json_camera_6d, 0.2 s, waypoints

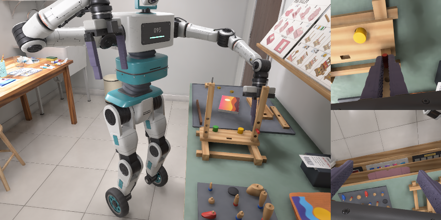R -182 -136 793, 10 92 38, 45 -38 81, 128. L 412 59 1058, -6 99 11, 99 7 -8, 11. Base. Camera 1379, 3 -90 -44
{"right": {"position": [-0.182, -0.136, 0.793], "rotation": [-0.886, -0.094, 0.454, 0.454, -0.377, 0.808], "gripper": 0.128}, "left": {"position": [0.412, 0.059, 1.058], "rotation": [0.086, -0.107, 0.991, 0.994, 0.072, -0.078], "gripper": 0.011}, "base": [0.000, 0.000, 0.000]}

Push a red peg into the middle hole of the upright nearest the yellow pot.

{"right": {"position": [-0.183, -0.136, 0.793], "rotation": [-0.886, -0.094, 0.454, 0.454, -0.377, 0.808], "gripper": 0.128}, "left": {"position": [0.412, 0.059, 1.057], "rotation": [0.085, -0.106, 0.991, 0.994, 0.071, -0.078], "gripper": 0.026}, "base": [0.000, 0.000, 0.000]}
